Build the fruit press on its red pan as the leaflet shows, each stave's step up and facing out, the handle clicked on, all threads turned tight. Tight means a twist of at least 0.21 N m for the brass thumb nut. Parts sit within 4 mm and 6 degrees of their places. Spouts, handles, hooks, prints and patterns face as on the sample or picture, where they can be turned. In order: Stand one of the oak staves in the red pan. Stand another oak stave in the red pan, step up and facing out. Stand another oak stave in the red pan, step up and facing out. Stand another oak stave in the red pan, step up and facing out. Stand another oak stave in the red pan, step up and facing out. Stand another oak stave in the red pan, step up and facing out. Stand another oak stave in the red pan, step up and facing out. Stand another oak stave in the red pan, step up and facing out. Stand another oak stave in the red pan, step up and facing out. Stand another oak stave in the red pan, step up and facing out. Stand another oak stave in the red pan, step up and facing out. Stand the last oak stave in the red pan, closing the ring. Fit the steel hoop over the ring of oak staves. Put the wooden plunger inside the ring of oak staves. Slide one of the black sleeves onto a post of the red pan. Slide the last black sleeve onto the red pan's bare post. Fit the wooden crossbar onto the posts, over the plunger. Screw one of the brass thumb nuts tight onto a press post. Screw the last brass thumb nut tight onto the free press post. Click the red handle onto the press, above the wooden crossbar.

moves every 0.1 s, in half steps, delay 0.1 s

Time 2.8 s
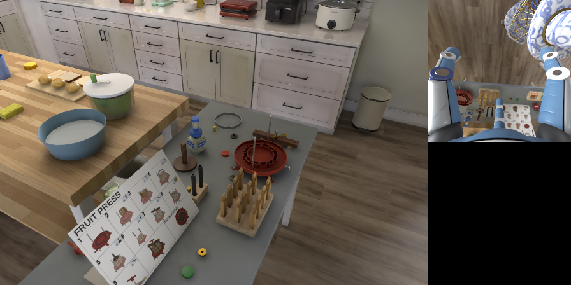C537 R645630368500600500421500439142t500418647i571541647m429541647e635577287

hold
R500494500
R500480500e500482500
R500466500e500464500
R500462500e500456500
R500470500e500466500
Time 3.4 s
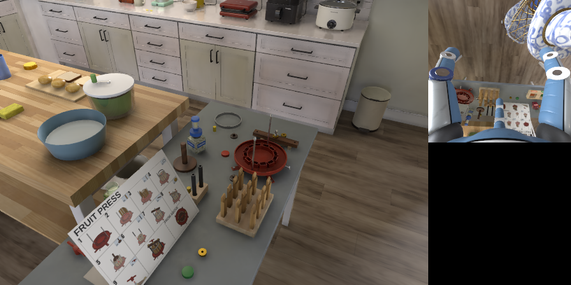C537 R645625368500600500421500439142t500418647i571541647m429541647e635574287

R500484500e500482500
hold
hold
R482498503500512500500t500502500i498499500m502499500
R460496506500528500500t500508500i493496500m507496500
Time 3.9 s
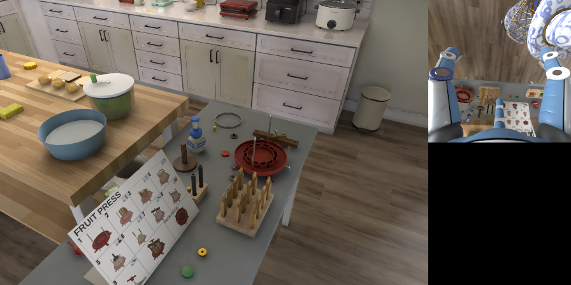C537 R645622368500600500420500440142t500418647i571541647m429541647e635569287

R436494510500544500500t500512500i490494500m510494500
R421494513500556500500t500511500i491495500m509495500
R407492516500566500500t500508500i491495500m509495500
R401492516500572502500t500506500i491495500m509495500
R409494514500566502500t500505500i491495500m509495500
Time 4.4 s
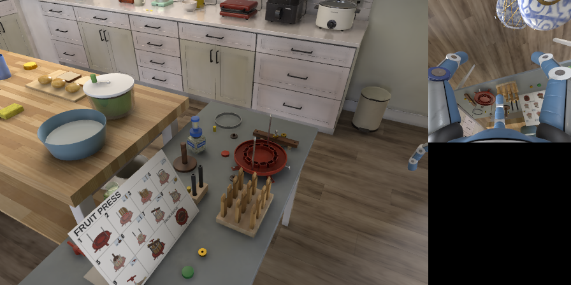C537 R625620371501600500401501483117t500433647i557533647m443533647e633569290

R425494513500556502500t500505500i491495500m509495500
R446496509500540502500t500507500i491495500m509495500
R464498506500526502500t500508500i491494500m509494500
R482500503500514502500t500508500i491494500m509494500
Rt500508500i490494500m510494500
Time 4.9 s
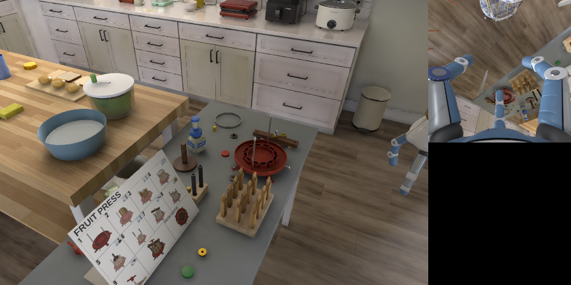C537 R610619374501600500403501523089t500443647i544525647m456525647e631569296

Rt500508500i490494500m510494500
Rt500508500i489494500m511494500
Rt500510500i489494500m511494500
Rt500512499i488494499m512494499 B501498501
Rt500512500i493496500m507496500 B505494504
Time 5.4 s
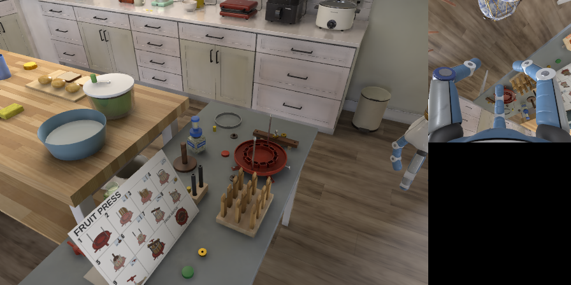C537 R609620374500600500403500523057t500457647i529517647m471516647e631569296

Rt500513500i495497500m505497500 B511487509
Rt500512500i496498500m504498500 B517479514
Rt500504499i493496498m507496498 B522472519
Rt500514494i479488489m521488489 B527466523
Rt500504500i500499500m500499500 B531461526
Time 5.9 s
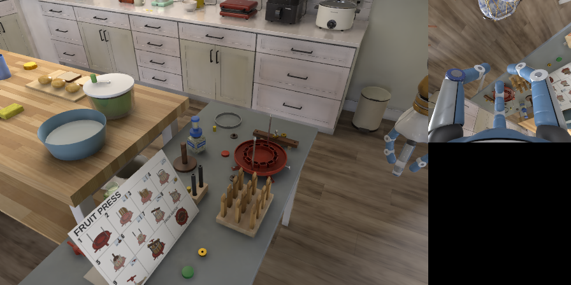C537 R608620385500600500402500519032t500472646i519511646m481511646e633569306

Rt500510497i491494496m509494496 B536456529
Rt500497503i511506505m489506505 B539452532
B542449535
B544446537
B546445538
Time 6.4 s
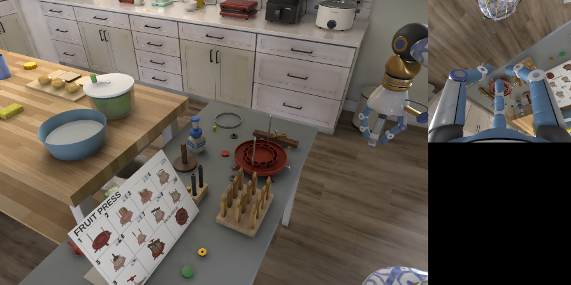C537 R603620411500600500400500507028t500477646i519510646m481510646e636569334

R500500502 B546444537
B545445537
B544446536
B542449535
B539452532
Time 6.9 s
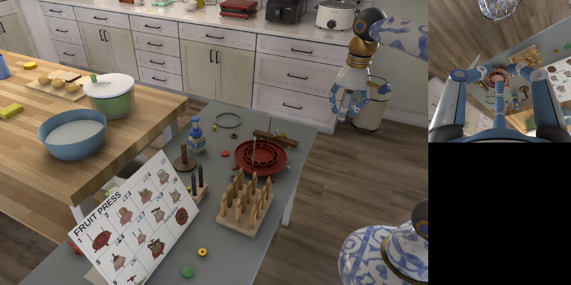C537 R593620442500600500400500494032t500476647i521512646m479512646e636569370

B536456530
B532461526
B527467523
B522473518
B516479514
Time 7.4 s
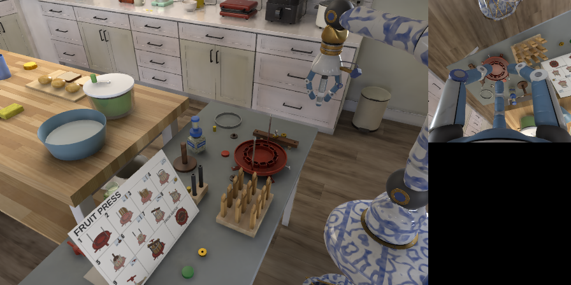C537 R583620463500600500401500484032t500476647i521512646m479512646e633569398

B511486509
hold
hold
hold
hold
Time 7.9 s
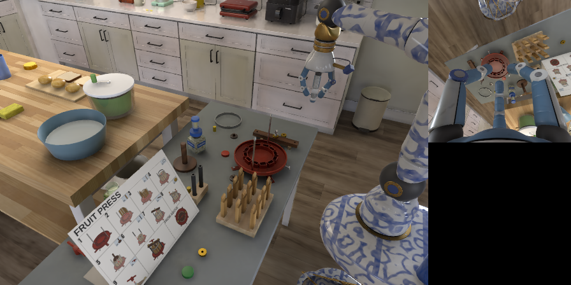C537 R580620468500600500402500482032t500476647i521512646m479512646e631569405

hold
hold
hold
hold
R486516501500504500500
R470536502500510500500
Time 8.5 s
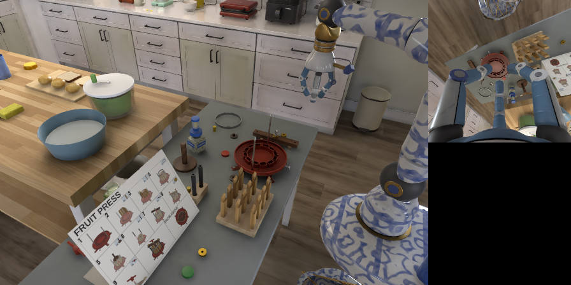C537 R580620468500600500402500482032t500476647i521512646m479512646e631569405

R452558503500516500500
R440574504500520500500
R432584504500524500500
R428588504500526502500
R426590505500526502500
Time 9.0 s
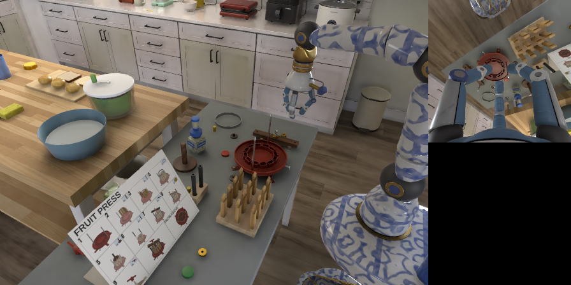C537 R566638469501600500400501499032t500476647i521512646m479512646e625569411

R424592503500526502500
R424594503500526502500
R424592505500526502500
R424592505502526502500
R424592505502528502500
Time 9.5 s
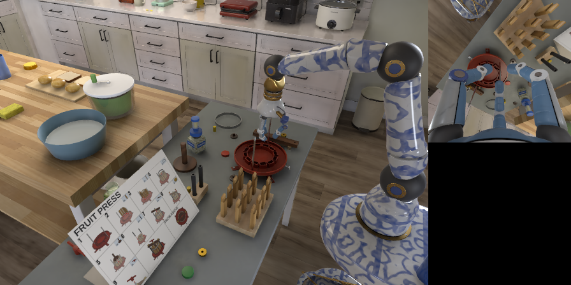C537 R546662469501600499403501523032t500476647i521512646m479512646e610574423

R424592505500528502500
R426590505500526502500
R434584504500522502500
R446574503500518502500
R468556502500512502500
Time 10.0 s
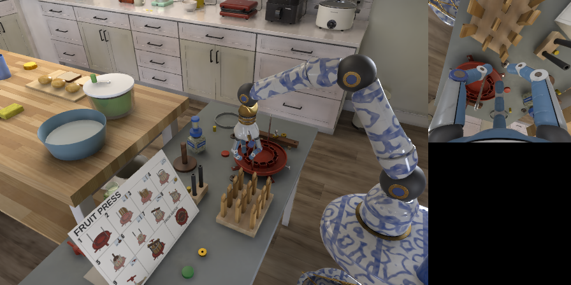C537 R528686470501600499410501544032t500476647i521512646m479512646e591585433

R486538501
R498520500
hold
hold
hold
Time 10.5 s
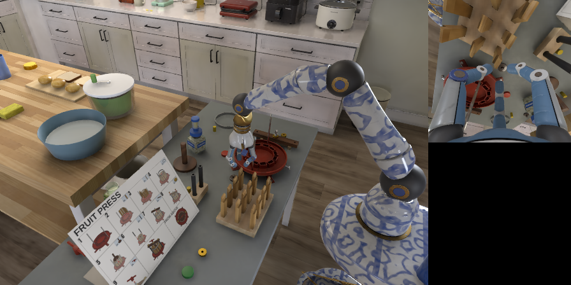C537 R525693470500600500412500547032t500476647i521512646m479512646e586589435

R500500502
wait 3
R498514498
R496530496
R496536496
R498534498
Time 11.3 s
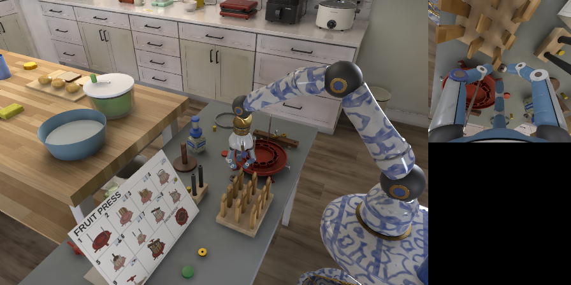C537 R524696470500600500412500547032t500476647i521512646m479512646e585591436

R500530500
R498524500
R500514500
hold
hold
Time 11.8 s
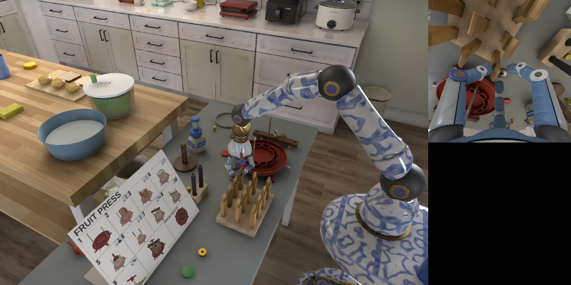C537 R524703470500600500412500547032t500476647i521512646m479512646e582594437

Rt500503500i498499500m502499500
Rt500505500i496498500m504498500
Rt500505500i496498500m504498500
Rt500505500i496498500m504498500
Rt500505500i496498500m504498500
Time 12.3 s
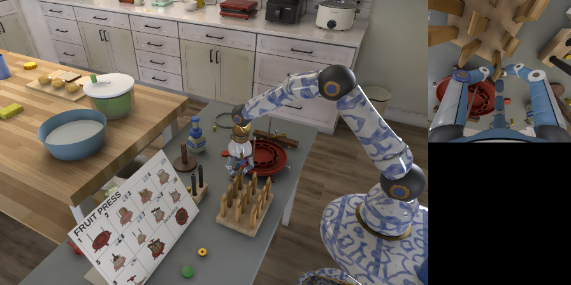C537 R524703470500600500412500547024t500481647i518510647m482510647e582593437

Rt500505500i496498500m504498500
Rt500505500i496498500m504498500
Rt500505500i496497500m504498500
Rt500505500i500499500m505497500
Rt500505497i493496496m507496496
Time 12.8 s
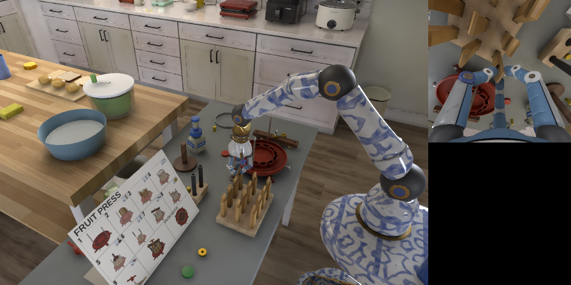C537 R524703470500600500412500547013t500487647i513508647m487508647e582593437

Rt500510493i486492491m513492491
Rt500515491i481488488m518488487
Ri487490491m515489489
Rt500515492i492490494m510489493
Rm509489493
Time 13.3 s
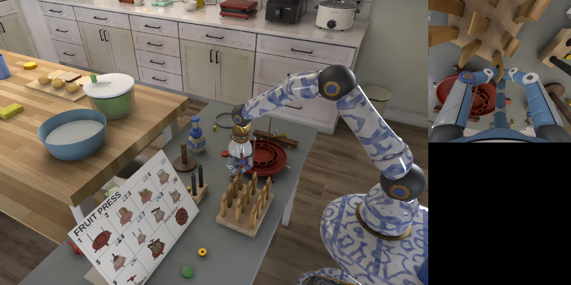C537 R524703470500600500412501547004t500488646i506507644m494507644e582594437

Ri493489494m508489493
hold
R500498500m508488493
R500484500
R500466500i494488494m507487493
R500442500
R498426504502494500500
R497424520502476500500
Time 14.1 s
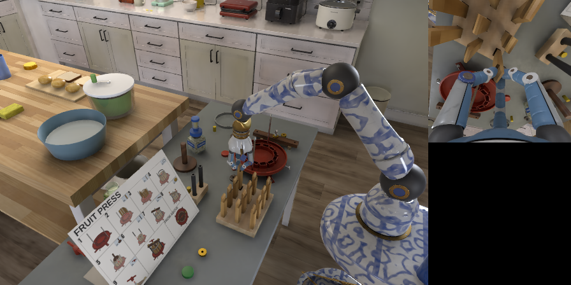C537 R524697470500600500412500547004t500487647i506506644m493505644e585591436

R495432540500456500500t500517491i495489495m506488494
R492454563500432500500
R493476577502414502500t500517490i496489495m505487494
R499488580502406502500
R509490578504406502500i497488496
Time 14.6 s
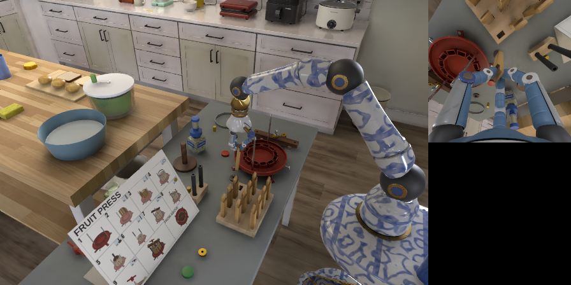C537 R522682482500600500400500501004t500487647i506505644m493505644e588591441

R521492573504404502500
R530492570504404500500t500518490i498489496m504487495
R538492568504404500500
R542490566504404500500
R544490563504404500500i499488496m503487494
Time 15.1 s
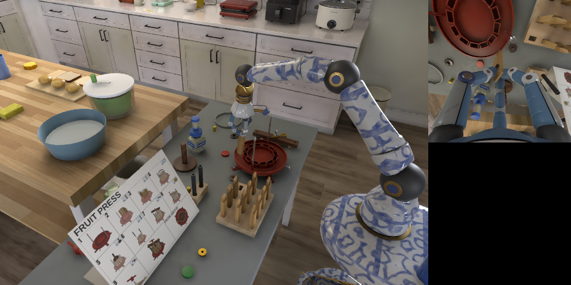C537 R528680501499600501435500424004t500487647i506505644m493505644e593597453

R544492563504404500500
R542492566506404500500
R542492564506406498500
R538494556504416498500
R531500546504428498500t500519489m503488495
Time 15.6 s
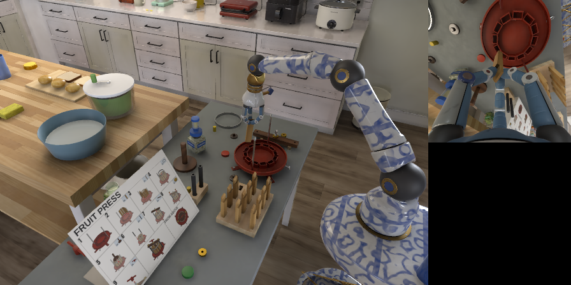C537 R539678518498600503516503401004t500487647i507505644m493505644e601601463

R522520531504452498500
R511540517502472500500
R504544508t500516491i488492491m512492491
R502534502
R500518500
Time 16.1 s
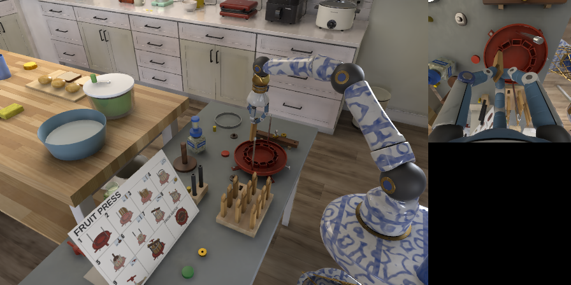C537 R544684526498600503553504415004t500487647i506505644m493505644e604606468

R500508500
hold
hold
hold
R498500498
R496504496502498498500
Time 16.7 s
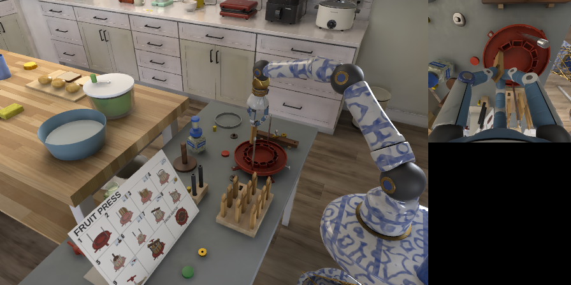C537 R545687526498600503552504415003t500487646i506506643m494506643e604606468

R496508496
R496510496502498498500
R496510496
R496510496502498500500
R496510498502498500500
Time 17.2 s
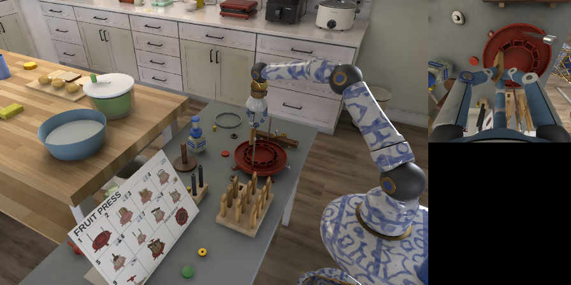C537 R543689525499600505554504416003t500487646i506506643m494506643e603607468

R498508498
R498508498
R500510498
R500510498t500515492i490490492m511490492
R500510500
